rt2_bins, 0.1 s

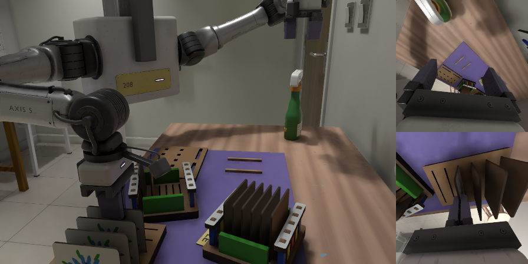R 530 -352 113, 1 0 -100, 62 -78 1, 2. L 450 340 378, 0 0 -100, 95 -31 0, 94. Base. Camera 991 -546 413, -72 61 -32, 66 75 -3

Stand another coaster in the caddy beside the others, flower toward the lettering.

0 128 128 138 128 128 126 255 128 128 128 128 128 128 0 128 128 128
